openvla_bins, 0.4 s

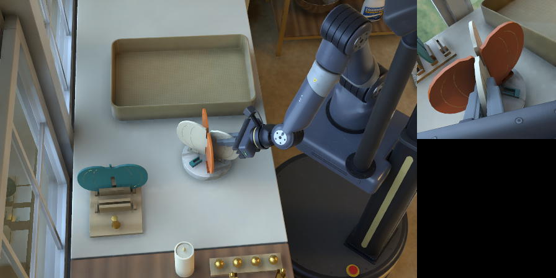R 40 4 1854, -77 7 63, 37 -76 53, 6. Base. Camera 1673, 2 -56 -83

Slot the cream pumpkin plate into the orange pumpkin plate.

128 129 128 128 128 128 41 128 128 128
